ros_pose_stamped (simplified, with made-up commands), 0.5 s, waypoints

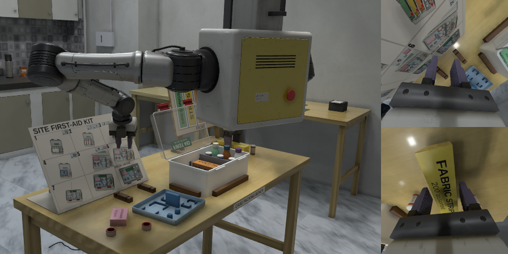R 573 -417 60, 0 0 -100, 25 -97 0, 60. L 423 232 179, 28 -19 -94, -57 -82 0, 30. Base. Camera -896 827 588, 81 -54 -23, -55 -83 3
right_pose: {position: {x: 0.5727, y: -0.4173, z: 0.0603}, orientation: {x: -0.992, y: -0.125, z: -0.001, w: 0.001}}
right_gripper: {position: 0.0597}
left_pose: {position: {x: 0.4229, y: 0.2316, z: 0.1792}, orientation: {x: 0.939, y: -0.296, z: 0.165, w: 0.051}}
left_gripper: {position: 0.0302}
base: {forward: 0.0000, left: 0.0000, turn_left: 0.000}

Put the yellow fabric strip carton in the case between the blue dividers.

right_pose: {position: {x: 0.5732, y: -0.4177, z: 0.0604}, orientation: {x: -0.992, y: -0.125, z: -0.002, w: 0.001}}
right_gripper: {position: 0.0536}
left_pose: {position: {x: 0.4230, y: 0.2313, z: 0.1793}, orientation: {x: 0.939, y: -0.296, z: 0.165, w: 0.051}}
base: {forward: 0.0001, left: 0.0000, turn_left: 0.000}
